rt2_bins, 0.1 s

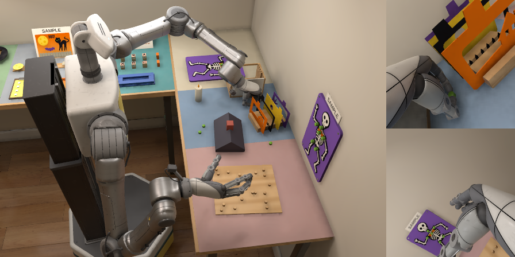R 434 -404 295, 84 54 3, 54 -84 0, 104, tips 9 -10 133, 25 112 135, 7 113 135, -11 113 131. L 725 110 4, 7 -2 -100, -98 16 -7, 2, tips 17 -37 122, 19 -63 123, 7 -47 78, -11 -44 69. Base. Camera 148 -1020 1233, 16 64 -75, 97 -25 0

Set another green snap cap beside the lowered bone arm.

0 128 128 128 128 128 128 0 128 128 128 128 128 128 128 128 128 128 128 128 128 128 134 128 128 128 255 128 127 128 128 128 128 128 128 126 128 128 127 128 128 128
